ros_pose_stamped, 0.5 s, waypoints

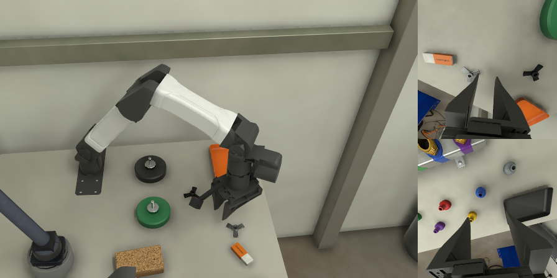R 398 -297 127, -1 4 -100, 2 100 4, 75. L 410 98 47, 1 -1 -100, -48 88 -2, 34. Camera 293 -583 1014, 8 69 -71, 100 -7 4
right_pose: {position: {x: 0.3981, y: -0.2970, z: 0.1274}, orientation: {x: -0.011, y: -1.000, z: -0.022, w: 0.008}}
right_gripper: {position: 0.0750}
left_pose: {position: {x: 0.4105, y: 0.0984, z: 0.0467}, orientation: {x: -0.245, y: 0.969, z: -0.008, w: 0.002}}
left_gripper: {position: 0.0344}

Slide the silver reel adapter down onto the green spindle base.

right_pose: {position: {x: 0.3981, y: -0.2969, z: 0.1275}, orientation: {x: -0.011, y: -1.000, z: -0.022, w: 0.008}}
left_pose: {position: {x: 0.4427, y: 0.0812, z: 0.0398}, orientation: {x: -0.229, y: 0.973, z: -0.003, w: -0.001}}
